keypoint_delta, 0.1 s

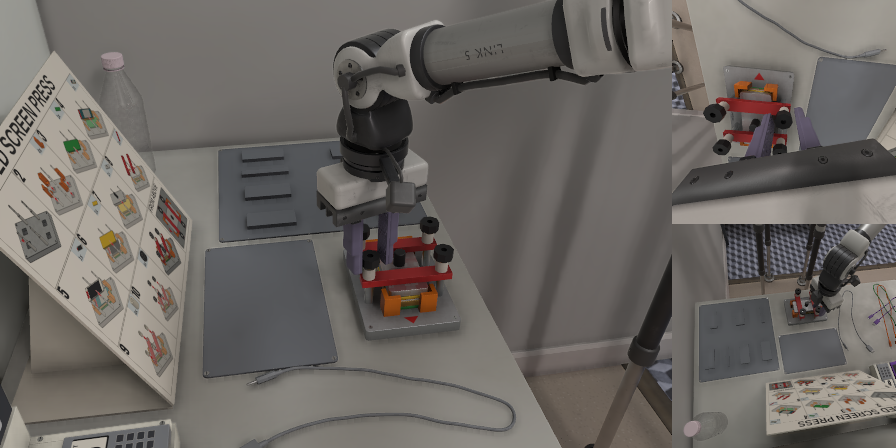R 39 435 562, 0 100 0, -89 0 -47, 30. Base. Camera 1268, 0 57 82, 100 0 0

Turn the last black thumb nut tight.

R500500500487500493514500507 B500500500
